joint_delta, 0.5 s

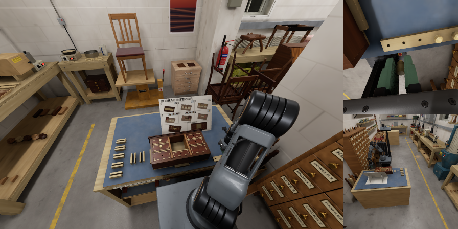R joints 45 26 127 0 27 -43, 312 -250 888, 0 0 -100, -2 -100 0, 15. Torso joints 531. Base. Head -11 44. Camera 20 151 1562, 70 -14 -70, -19 -98 0

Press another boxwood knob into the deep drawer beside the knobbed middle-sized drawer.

R314395617506491680485 B500500500 E499500
